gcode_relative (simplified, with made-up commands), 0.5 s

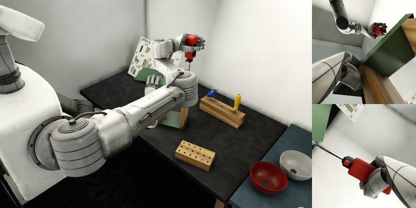R 880 0 1241, 68 -72 -13, 73 68 4, 0, tips 18 42 129, 24 56 131, 6 49 130, -11 56 129. L 746 178 1026, 78 62 6, 6 2 -100, 10, tips 18 -45 132, 28 -71 137, 7 -71 138, -11 -72 132. Base. Camera -47 -615 1736, 56 56 -61, 71 -71 0

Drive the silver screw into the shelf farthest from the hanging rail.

T1 G91 G1 X0.3 Y-0.2 Z-5.7
T2 G91 G1 X0.0 Y0.0 Z0.0 A0.0 B0.0 C0.0 S0.0
